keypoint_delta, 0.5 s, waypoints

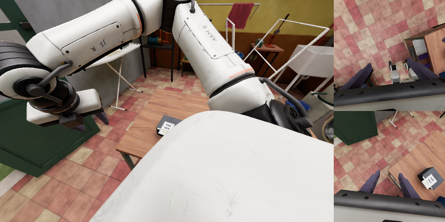R -255 303 254, -18 90 39, 91 0 42, 66. L -395 214 -12, 0 100 0, 54 0 84, 128. Base. Head -57 43. Camera 1366, 0 68 73, 100 0 0

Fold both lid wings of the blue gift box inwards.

R501499499500500501500500501 L501499499500500500500501501 B485500442
